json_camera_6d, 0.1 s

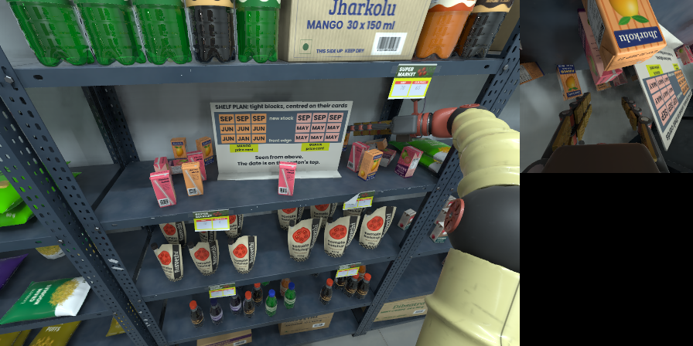R 328 -152 725, -69 -9 71, -72 11 -69, 63. Base. Head -10 32. Camera 397, 0 -85 -53
{"arm": {"position": [0.328, -0.152, 0.725], "rotation": [0.019, 0.990, 0.138, -0.719, 0.109, -0.686], "gripper": 0.063}, "base": [0.000, 0.000, 0.000], "head": [-0.174, 0.559]}

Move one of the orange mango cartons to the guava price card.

{"arm": {"position": [0.301, -0.154, 0.762], "rotation": [0.108, 0.979, 0.172, -0.742, 0.194, -0.642], "gripper": 0.063}, "base": [0.000, 0.000, 0.000], "head": [-0.176, 0.561]}
